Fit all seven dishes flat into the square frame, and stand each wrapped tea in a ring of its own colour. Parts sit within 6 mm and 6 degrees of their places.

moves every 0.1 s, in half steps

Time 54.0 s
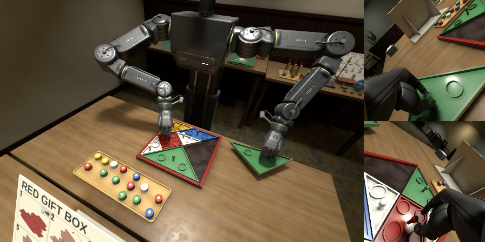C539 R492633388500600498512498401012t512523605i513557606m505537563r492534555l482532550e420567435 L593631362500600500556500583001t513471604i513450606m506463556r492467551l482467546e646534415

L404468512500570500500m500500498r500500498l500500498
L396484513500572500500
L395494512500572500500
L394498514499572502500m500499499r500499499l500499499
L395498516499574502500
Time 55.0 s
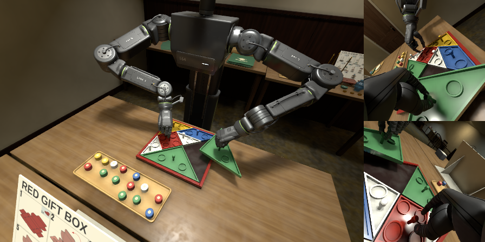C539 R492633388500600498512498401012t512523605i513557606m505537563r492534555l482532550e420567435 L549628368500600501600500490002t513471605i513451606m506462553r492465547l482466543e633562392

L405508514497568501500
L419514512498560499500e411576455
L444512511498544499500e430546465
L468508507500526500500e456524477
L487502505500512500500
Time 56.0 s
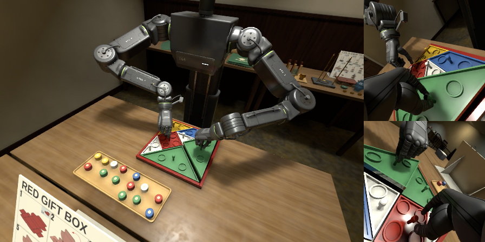C539 R492633388500600498512498401012t512523605i513557606m505537563r492534555l482532550e420567435 L530631370500600500583500444002t513471605i513451606m506462553r491465547l482465543e615579383

L498502504501502498500
L500506504
L501510503
L499514502
L499516502
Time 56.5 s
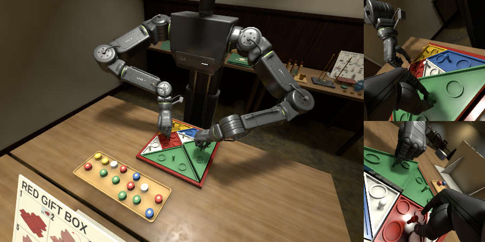C539 R492633388500600498512498401012t512523605i513557606m505537563r492534555l482532550e420567435 L530633370501600501582500443002t513471605i513451606m506462553r491465547l482465543e614580383

L499518502
L501518503
L501514503
L499510502
L499504502
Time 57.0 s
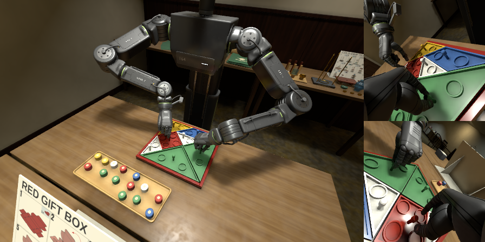C539 R492633388500600498512498401012t512523605i513557606m505537563r492534555l482532550e420567435 L530637370501600501582500443002t513471605i513451606m506462553r491465547l482465543e614581384

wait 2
Lt501493498i501506498r500499500
Lt501500500i500501500r500500499
Lt500501500i500499500r500501500
L499492502t500501500i500499500r500501500
L501474503t500502500i500498500
L502452501t500502500i500497500r500499500
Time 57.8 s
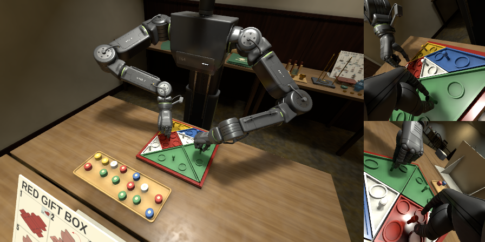C539 R492633388500600498512498401012t512523605i513557606m505537563r492534555l482532550e420567435 L530635370501600501582500443006t513474605i513448606m506462553r491466547l482465543e614581384

L513430495498494499500t500505499i500495499m500500502r500500502l500500501
L529420485500486500500m500503504r500500504l500502504
L562432468500474500500t500503500m500501506l500501503
L590454450500462500500t500501500m499500505
L614478437500452500500m499499505r500502503l501501503
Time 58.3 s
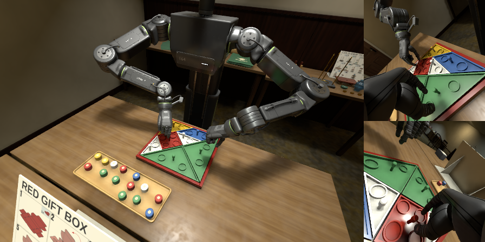C539 R492633388500600498512498401012t512523605i513557606m505537563r492534555l482532550e420567435 L540622364501600500590499456012t513478604i513444605m506464559r491466551l481466546e624569385

L627490430500448500500m500499503
L633496426500446500500m500500502
L635498425500446500500m500500501r500500501l500500501
L635498425498446499500r500499501l500500501
L635498427498446499500
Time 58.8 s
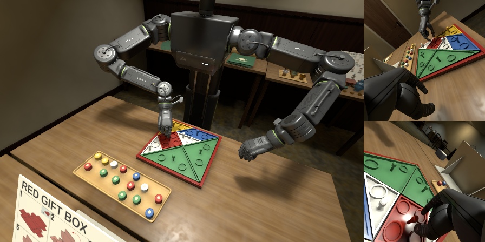C539 R492633388500600498512498401012t512523605i513557606m505537563r492534555l482532550e420567435 L572621346500600501600500500012t513478604i513443605m505464562r492467554l482468549e637547394

L633500426499446497500r500499501
L633502426499446497500
L626508431498448499500
L615514440498452499500
L588516455498462499500
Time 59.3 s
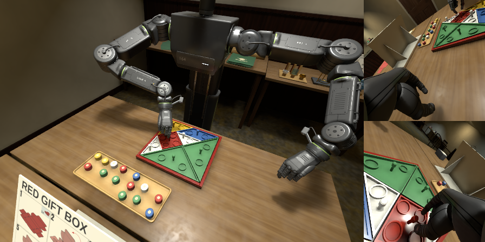C539 R492633388500600498512498401012t512523605i513557606m505537563r492534555l482532550e420567435 L598622331500600501593500536012t513478604i513443605m505464562r492466555l482468550e639538396

L558514470498474499500
L527510486499486497500
L508504497
L499500502500498500500
hold
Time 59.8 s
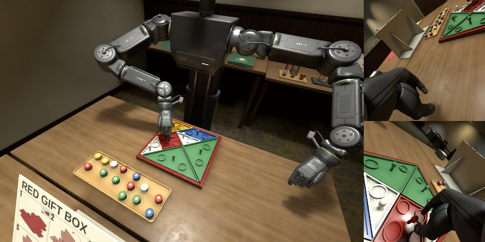C539 R492633388500600498512498401012t512523605i513557606m505537563r492534555l482532550e420567435 L606624326500600500588500547012t513478604i513443605m505464562r492466555l482468550e639539396

L498498504500500500500
hold
hold
R499486502t500501500i500499500
R499472502
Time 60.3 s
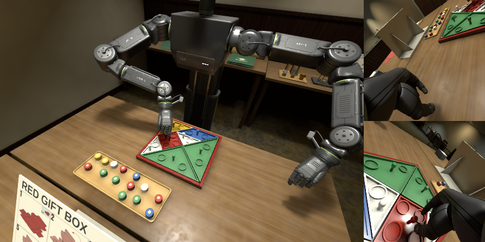C539 R492632388500600498512498401011t512523605i513556606m505537563r492534555l482532550e420567435 L606624327500600500588500547012t513478604i513443605m505464562r492466555l482468550e639539396

R499464502503500499500
R501464503
R501476503503500499500
hold
R498496504
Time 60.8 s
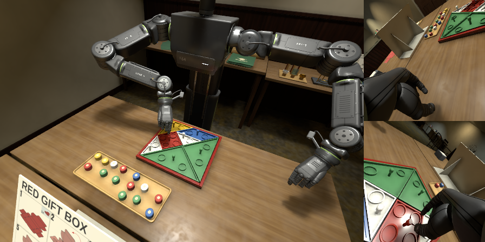C539 R492627388500600500512500401010t512523605i513556606m505537563r492534555l482532550e419563434 L606624327500600500588500547012t513478604i513443605m505464562r492466555l482468550e639539396

hold
hold
hold
B501496500
B503484500
B507469500
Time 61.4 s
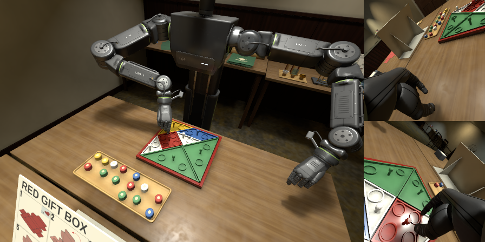C539 R491626388500600500512500401010t512523605i513556606m505537563r492534555l482532550e416563435 L604625327500600500588500547012t513478604i513443605m505464562r492466555l482468550e636539397

B509457500
B510450500
B510451500
B509459500
B506473499
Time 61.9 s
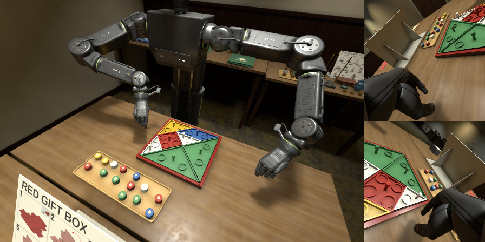C539 R463627395501600500512500401010t512523605i513556606m505537563r492534555l482532550e392563441 L577623334501600500588499547012t513478604i513443605m505464562r492466555l482468550e612539403

B503489499
hold
hold
hold
hold
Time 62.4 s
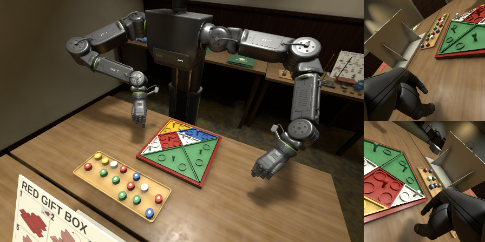C539 R463626395500600500512500401010t512523605i513556606m505537563r492534555l482532550e389563441 L577625333500600500588500547012t513478604i513443605m505464562r492466555l482468550e609539403

R492500503
hold
hold
hold
R489498490t500495500i500504500 L486498498t500507500i500494500
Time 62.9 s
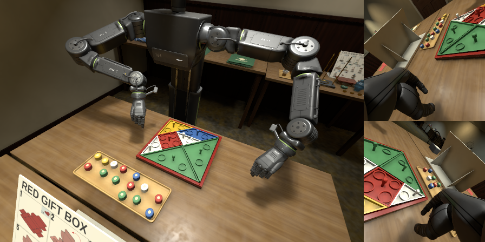C539 R462627395500600500512500401010t512523605i513556606m505537563r492534555l482532550e389563442 L576624334500600500588500547012t513478604i513443605m505464562r492466555l482468550e609539403

R476498475500498500500t500492500i500507500 L463496494500498500500
R452500446500496500500 L428498483500494500500
R434500420500494500500e486464502 L398498472500492500500
R418500397500494500500e488458497 L374498462500490500500
R410502386498494499500e497458488 L361496456498488499500
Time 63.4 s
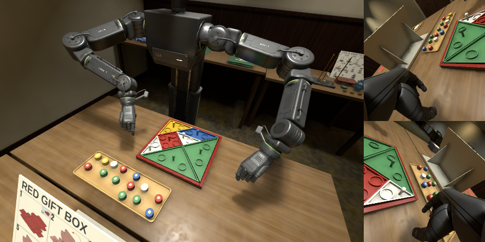C539 R451627381500600501515501401021t512516605i513563606m505537563r492534555l482532550e387558442 L559624329500600501586499551021t513484604i513437605m505464562r492466555l482468550e606550400

R407514383498494499500 L355496455497488501500
R409530388498494499500 L352496456497488501500
R420546402497494501500 L351496455497490501500
R434552420497496501500 L351498455498490499500
R456542448 L352500456498488499500
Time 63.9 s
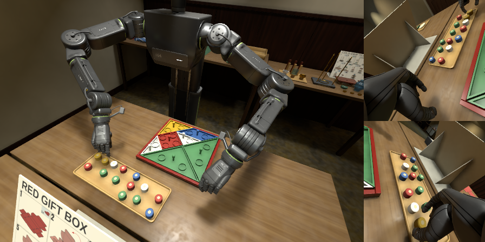C539 R433634357500600501520501402021t512516605i513563606m505537563r492534555l482532550e391555436 L526624318500600501582500558022t513485604i513437605m505464562r492466555l482468550e590569388

R475524473497498501500 L353504459498488499500
L355518460497488501500
L361536462497490501500
R501500503 L372556466497492501500
L390564470498492499500
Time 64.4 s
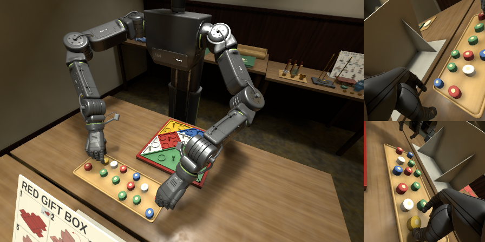C539 R430637353500600500521500402021t512516605i513563606m505537563r492534555l482532550e393556434 L494630308499600501576500564022t513485604i513437605m505464562r492466555l482468550e562579377

L421554480498494499500
L452536490
L481520498
hold
L501502503
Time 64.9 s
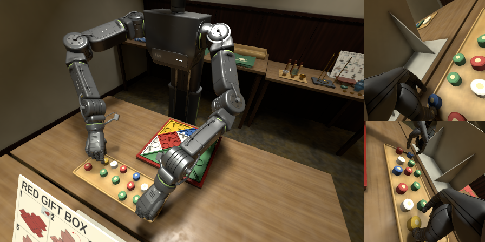C539 R430638353500600500521500402021t512516605i513563606m505537563r492534555l482532550e393556434 L483638305500600500575500566022t513485604i513437605m505464562r492466555l482468550e548581376

L501500503500498500500
hold
hold
L501502503
L501510503
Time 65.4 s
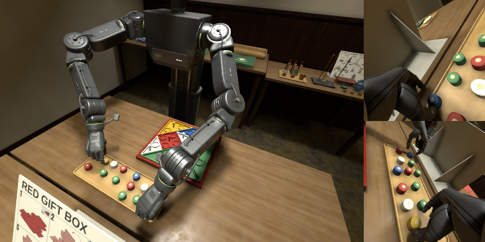C539 R430638353500600500521500402021t512516605i513563606m505537563r492534555l482532550e393556434 L483638305500600500574500567022t513485604i513437605m505464562r492466555l482468550e548581376

L501518503
L498524504t500497500i499502500
L498524504t500495500i499504500
L498518504t500495500i500504500
Lt500496500i500504500
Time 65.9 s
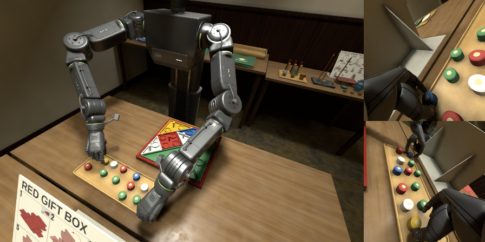C539 R430638353500600500521500402021t512516605i513563606m505537563r492534555l482532550e393556434 L482643305500600500574500567016t513480604i512440605m505464562r492466555l482468550e545582377

Lt500496500i500504500
Li500504500
L502494505t500498500i500502500
L506476510500502500500t500494498i501507498m500500498r500500499l500499499
L512456521500504500500t501490497i502511497m500500497r500500497l501500498e544488496
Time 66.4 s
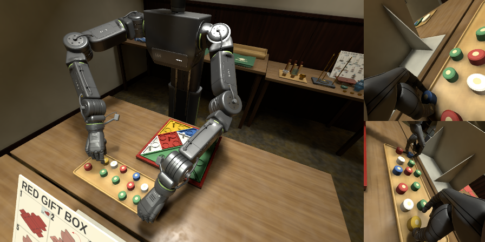C539 R430638353500600500521500402021t512516605i513563606m505537563r492534555l482532550e393556434 L483642305500600500575500567013t513478604i513442605m505464562r492466555l482467550e546583377

Re505494494 L529444547500508500500t501489497l501500498
L545446577500512500500t501488497i501511497m500500497l501500498
L563462605500518500500r500500498l501500498
L574482624500520500500m500500497r500500498
L580494634502522501500r500500498l500500498
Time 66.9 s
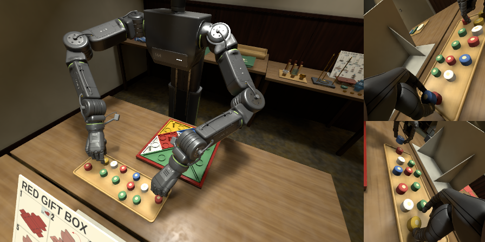C539 R430638353500600500521500402021t512516605i513563606m505537563r492534555l482532550e393556433 L491633319500600499580500560012t513478604i512443605m505464558r492466552l483467547e570580382

L581498636502522501500
L581498636503522499500m500500498r500500498l500500498
L580498635503522499500
L579498637503522499500
L579500637502522501500m500499498r500499499l500499499
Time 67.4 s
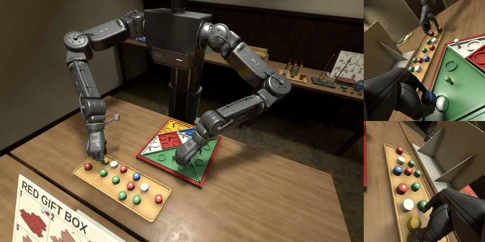C539 R430638353500600500521500402021t512516605i513563606m505537563r492534555l482532550e394556433 L511633352500600499589501545012t513478604i512443605m505464555r492467549l482467544e596569395

L580500638502522501500
L581500636503522499500
L581500636503522499500
L578504634503522499500r500499499l500499499
L569510624502520501500
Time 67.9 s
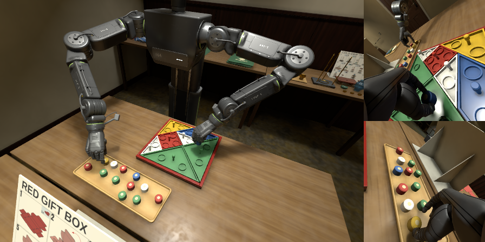C539 R430638353500600500521500402021t512516605i513563606m505537563r492534555l482532550e394556433 L530633381500600499595500530012t513478604i512443605m505463553r492466548l482466543e609544403

L559518608502518501500
L543518578504514502500
L527516550503510499500r499499499
L514510527
hold
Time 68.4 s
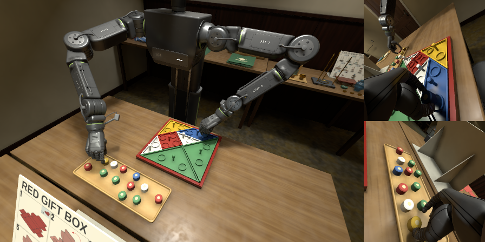C539 R430638353500600500521500402021t512516605i513563606m505537563r492534555l482532550e394556433 L538637397500600500598500521012t513478604i512443605m505463553r491464547l482465542e610538405

hold
hold
hold
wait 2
L503498504
hold
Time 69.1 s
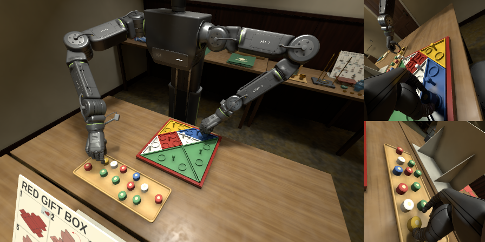C539 R430638353500600500521500402021t512516605i513563606m505537563r492534555l482532550e394556433 L539637397500600500598500520012t513478604i512443605m505463553r491464547l482465542e610537406

hold
Lt500489497
hold
hold
R498504504 L501502503
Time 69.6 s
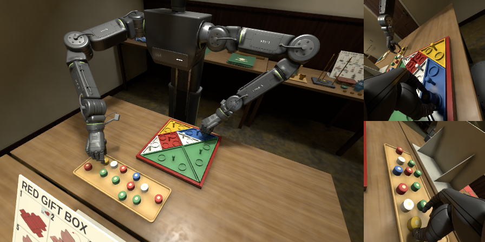C539 R430638353500600500521500402021t512516605i513563606m505537563r492534555l482532550e394556433 L539637397500600500598500520012t512478604i512443605m505463553r491464547l482465542e610537406

R498510504 L501506503
R498520504 L501510503
R498524504t500504500i500495500 L500512504
R498524504t500506500i500493500 L500512504
R499518502500500500500t500506500i500493500 L500508504t500492498i501508498
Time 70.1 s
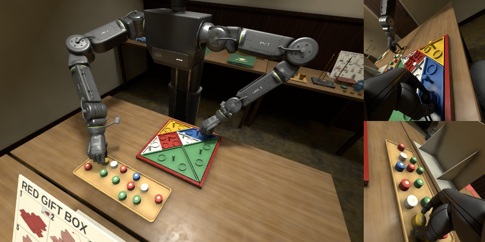C539 R430642354500600500521500402015t512520605i513558606m505537563r492534555l482532550e395559433 L539639397500600500598500520012t512478604i512443605m505463553r491464547l482465542e610539405

R499510502t500505500i500493499 L501506503t500497500i500503500
Rt500502500i500496499 Lt500501500i500499500
R498500504t501506499i501492498m500500499r500500499 Lt500501500i500499500
R500494504t501511497i502488497m500500497r500500497l501500498 L499494502t500502500i500499500
R512476512500498500500 L496476500t500502500i500498500
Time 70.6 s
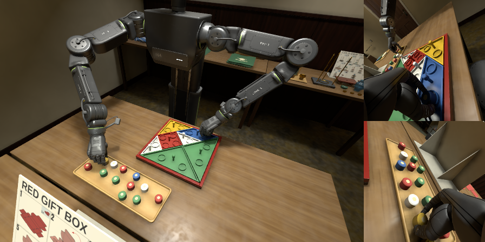C539 R430643354500600500521500402012t513521605i513555606m506537561r492534553l482532549e395559433 L539640397500600500598500520015t512480604i512441605m505463553r491464547l482465542e610540405

R526454524500496500500t501512497i502487497m500500497 L492458494t500503500i500497500
R555440544500492500500t501513497m500500497r500500498l501500498 L474452475t500503500m500501502r500500501l500500501
R582438566500488500500i501487496r500500498e478474514 L454458452t500503500i500498500m500500505r500502505l500501504
R605456581500484500500m500500497r500500498l500500498 L427474425m500500505r500501504l500501503
R617476589501482498500r500500498l500500498 L410488404500498500500t501502500m500500505r500502504l501501505e491620496
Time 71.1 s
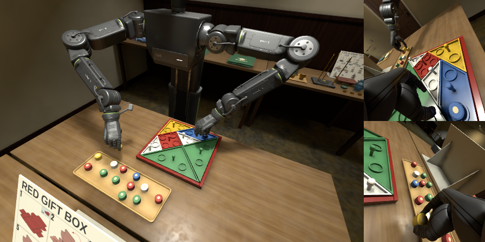C539 R445632366499600499528500404012t513521605i512554606m506537557r492534551l483533546e391555436 L530632386501600500598499521020t512483604i512438605m505463558r491466551l481466546e609539403

R624492592501482498500m500500498r500500498 L400494393m500500504r500500504
R625498595501482498500m500500498r500500498l500501498 L393494389i500499500m500500504r500500504l501501503
R625500595501482498500e532534480 L390496388499502502500m500500502r500500502
R623500596500482500500m500500498r500501498 L388496387m500500501r500500502l500500501
R623500596500482500500 L389496385r500500501
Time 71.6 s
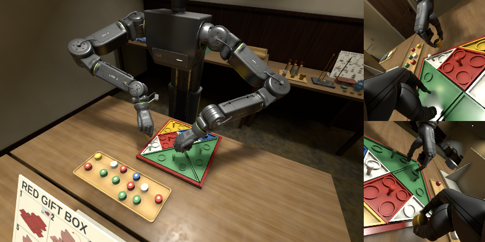C539 R471631384500600500540500408012t513521605i513554606m506537554r492534548l482533544e395562434 L509632363500600501598500521022t513484604i512437605m505463562r491466555l482467549e597573399

R624498597501482498500e559544468 L390496386
R625498595501482498500e573544464 L390498386
R622500593501482498500e582542464 L392502387
R612506586502484501500m500501499r499501499l500501500 L396514393
R594512576502486501500 L405524402
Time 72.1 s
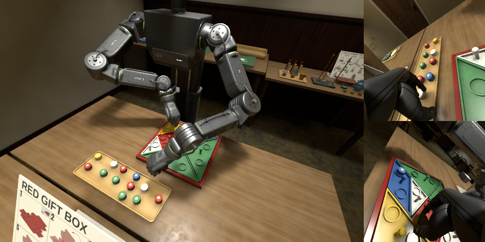C539 R501632407499600500553500415013t513521605i513554606m506538553r492535547l482534543e412573426 L484634335500600501598500520022t513484604i512437605m505463562r491466555l482467550e567586385

R567522554500490500500 L427528425
R541528535 L449522449
R520522518501496498500 L473512474
R507512508 L487504490
hold
